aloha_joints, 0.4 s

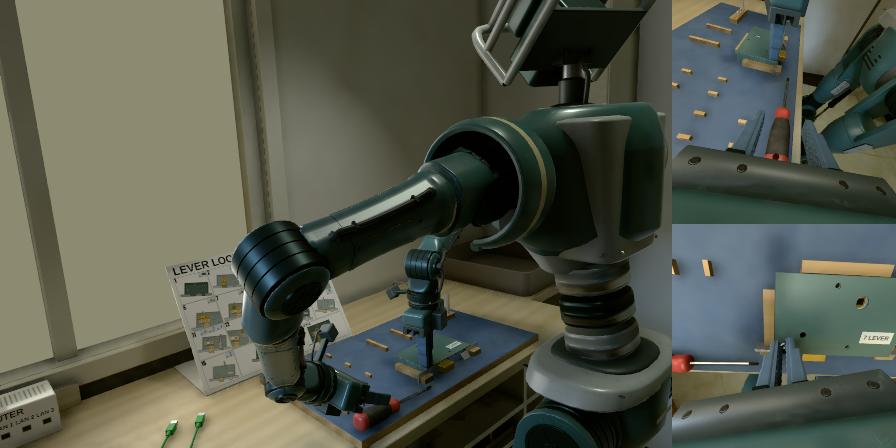R joints 77 1 -115 99 -109 68 -92, 302 56 56, 0 0 -100, 27 -96 0, 8. L joints 30 81 -83 104 -25 46 -129, 258 255 77, 0 -87 -49, -100 0 0, 50. Torso joints 487. Base. Camera -350 806 550, 76 -62 -19, -64 -77 -7
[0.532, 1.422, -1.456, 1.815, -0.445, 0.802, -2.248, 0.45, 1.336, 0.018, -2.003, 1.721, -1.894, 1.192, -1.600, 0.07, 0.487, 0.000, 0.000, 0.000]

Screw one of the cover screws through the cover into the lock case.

[0.532, 1.422, -1.456, 1.816, -0.445, 0.802, -2.247, 0.45, 1.239, 0.057, -1.906, 1.720, -1.970, 1.293, -0.693, 0.00, 0.487, 0.000, 0.000, 0.000]
